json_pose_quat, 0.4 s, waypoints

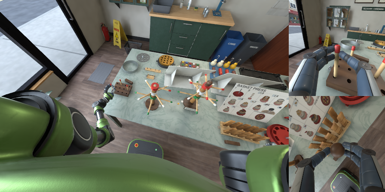R 269 -756 214, 51 -19 -84, -75 -57 -33, 28, tips 0 -23 145, 12 22 146, -12 22 146. L 586 449 122, 98 18 -2, 18 -98 0, 8, tips 0 13 144, 12 -13 146, -12 -11 147. Base. Camera 98 12 898, 49 10 -86, 20 -98 0
{"right": {"position": [0.269, -0.756, 0.214], "rotation": [0.043, -0.839, 0.464, -0.281], "gripper": 0.028, "thumb": [0.000, -0.023, 0.145], "index": [0.012, 0.022, 0.146], "middle": [-0.012, 0.022, 0.146]}, "left": {"position": [0.586, 0.449, 0.122], "rotation": [0.064, -0.710, -0.066, -0.698], "gripper": 0.008, "thumb": [0.000, 0.013, 0.144], "index": [0.012, -0.013, 0.146], "middle": [-0.012, -0.011, 0.147]}, "base": [0.000, 0.000, 0.000]}

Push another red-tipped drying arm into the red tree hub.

{"right": {"gripper": 0.013, "thumb": [0.000, -0.002, 0.137], "index": [0.012, 0.006, 0.141], "middle": [-0.012, 0.006, 0.141]}, "left": {"position": [0.619, 0.407, 0.178], "rotation": [0.001, -0.724, -0.048, -0.688], "gripper": 0.000, "thumb": [0.000, 0.005, 0.141], "index": [0.012, -0.006, 0.143], "middle": [-0.012, -0.004, 0.144]}}
